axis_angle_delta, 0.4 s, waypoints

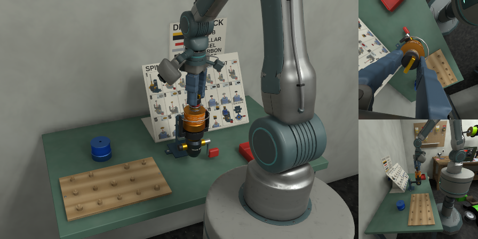R 404 177 273, 1 1 -100, -86 51 0, 36. Base. Camera -631 266 836, 85 -4 -52, -3 -100 2

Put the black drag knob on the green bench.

position: -0.1 -1.7 0.2; rotation: -0.01 0.00 1.00 55.7; gripper: 2.7
base: 0.0 0.0 0.0
